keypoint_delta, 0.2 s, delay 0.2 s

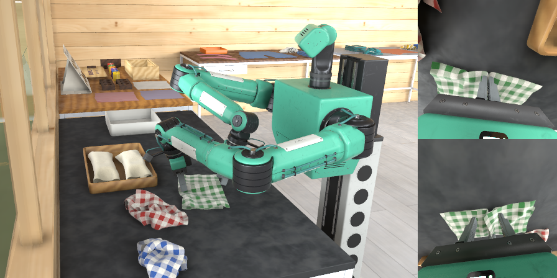R 60 603 1322, -33 94 -7, 19 0 -98, 50. L -71 629 1299, 22 98 5, -18 -1 98, 3. Base. Camera 649, 1 33 94, 100 -2 0

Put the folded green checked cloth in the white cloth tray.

R478507494521505500516505509 L500500500501500495499500504 B500500500
